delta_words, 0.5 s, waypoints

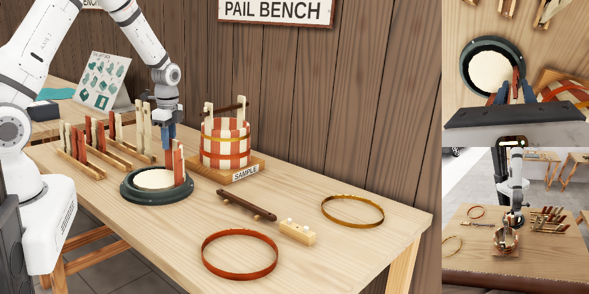R -160 424 1171, 1 100 0, 41 0 91, 28. Base. Camera 547, 0 35 94, 100 -1 0

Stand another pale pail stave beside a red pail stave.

R left 2 up 60 away 2 ccw 1 B500500500
